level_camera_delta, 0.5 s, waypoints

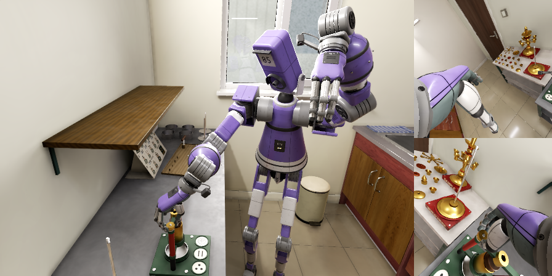R -115 572 635, -1 100 -1, -98 -1 -21, 17, tips 7 31 123, 25 62 124, 5 65 125, -10 43 56. L 269 163 586, 0 100 0, 39 0 92, 96, tips 15 12 123, 21 -106 124, 4 -106 125, -13 -107 122. Base. Camera 783, 0 38 93, 100 0 0

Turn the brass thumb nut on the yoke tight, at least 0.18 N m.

R499498503501501500505t500497500i501503500m500501500r500500500 L499500501500500500500 B500500500
